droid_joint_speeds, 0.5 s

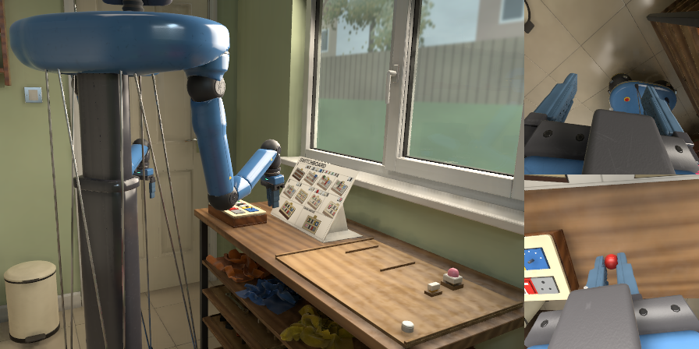R joints 13 7 113 0 -113 22, 473 -309 118, 13 -3 -99, -58 -82 -5, 18. L joints 16 20 87 0 -108 -16, 535 350 77, 0 0 -100, 0 -100 0, 94. Torso joints 681. Base. Camera -1106 -829 548, 92 33 -18, 34 -94 2

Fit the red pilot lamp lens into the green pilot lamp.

[-0.43, 0.34, -0.45, -0.01, 0.04, 1.55, 0.88, 0.00, 0.00, 0.00, 0.00, 0.00, 0.00, 0.00, 0.000, 0.000, 0.000, 0.000]
